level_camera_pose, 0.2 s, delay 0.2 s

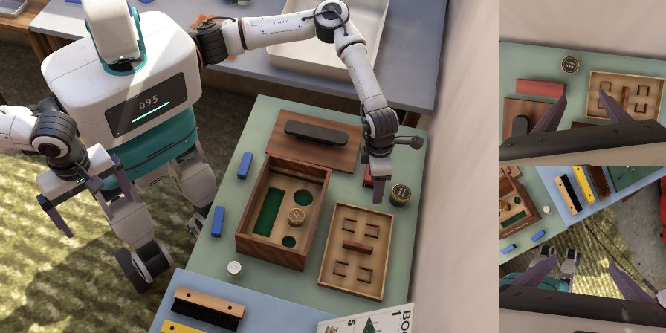R -330 853 491, 0 100 0, -80 0 -60, 128. L 324 1073 697, 14 99 -1, -4 0 -100, 80. Base. Camera 1190, -1 81 58, 100 2 0
R418713373500600500420500440128 L581768424514599499496500400080 B500500500

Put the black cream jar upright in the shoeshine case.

L600776429514599504526500403080
